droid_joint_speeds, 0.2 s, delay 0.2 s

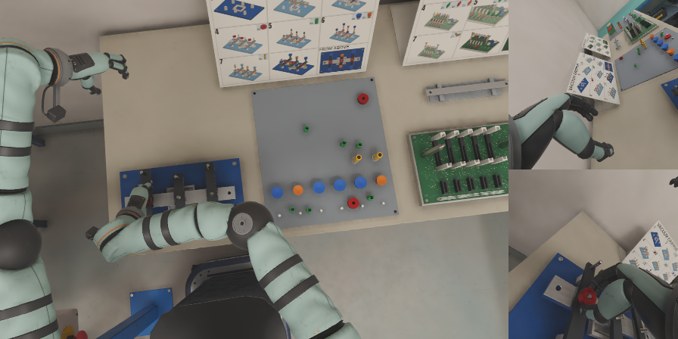R joints 89 -2 -88 73 85 -109 152, 438 140 59, -1 0 -100, 94 -33 -1, 21, tips 11 23 104, 20 58 105, 5 56 104. L joints 91 31 -43 35 118 -95 -12, 662 123 296, 0 0 -100, -49 87 0, 50, tips 13 -8 105, 20 -71 106, 5 -71 106. Torso joints 300. Base. Camera 308 -125 1042, 17 -2 -99, -15 -99 0

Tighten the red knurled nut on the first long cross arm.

[-0.02, 0.08, 0.01, 0.12, -0.13, 0.13, -0.23, 0.70, -0.005, -0.017, 0.003, 0.000, 0.010, 0.000, 0.000, 0.014, 0.004, 0.00, 0.00, 0.00, 0.00, 0.00, 0.00, 0.00, 0.38, 0.000, 0.000, 0.000, 0.000, 0.000, 0.000, 0.000, 0.000, 0.000, 0.000, 0.000, 0.000, 0.00]
